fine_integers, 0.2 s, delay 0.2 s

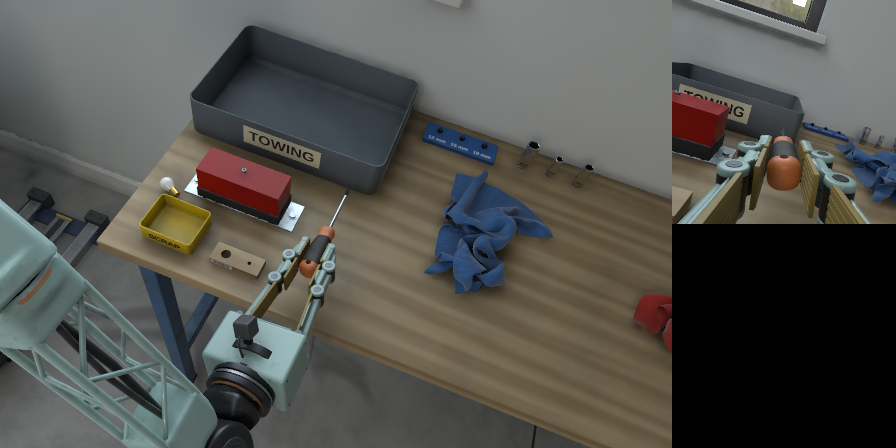R 967 261 85, 0 99 -13, 99 2 16, 31. Camera 1084 -180 825, -12 57 -81, 92 37 12
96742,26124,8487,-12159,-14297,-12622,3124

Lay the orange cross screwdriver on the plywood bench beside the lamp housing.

95389,26043,2676,-13306,-12374,-12183,2197
